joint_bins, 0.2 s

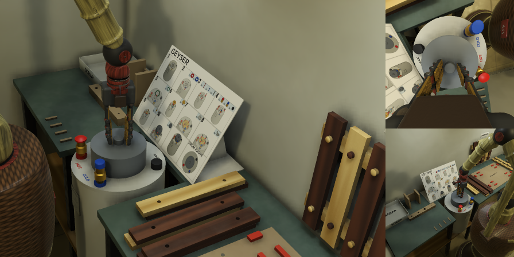R joints -9 -2 43 113 -1 27 110, 419 63 114, 0 -1 -100, -98 18 0, 39. Torso joints 265. Base. Camera 5 -1181 986, 40 75 -54, 90 -43 7

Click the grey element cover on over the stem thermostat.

128 125 126 129 128 132 128 75 128 128 128 128
